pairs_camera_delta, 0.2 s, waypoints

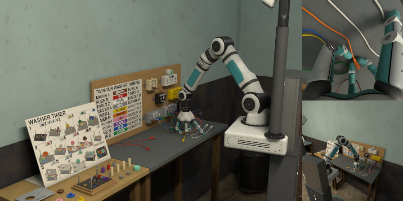R 218 205 2338, 4 96 28, -65 24 -72, 19, tips 0 -15 130, 105 -34 136, 13 14 131, -12 13 131, -103 -34 137. Base. Camera 721, 0 -97 -22

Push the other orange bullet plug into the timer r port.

position x=+0 y=-2 z=-1 rotation rx=-0.2 ry=+0.0 rz=-0.1 grip=-16 thumb thumb_x=+0 thumb_y=+1 thumb_z=+0 index index_x=-6 index_y=+2 index_z=+5 middle middle_x=-4 middle_y=-2 middle_z=-2 ring ring_x=+3 ring_y=-1 ring_z=-1 little little_x=+2 little_y=+1 little_z=+2 | base forward=+0 left=+0 turn_left=+0.0
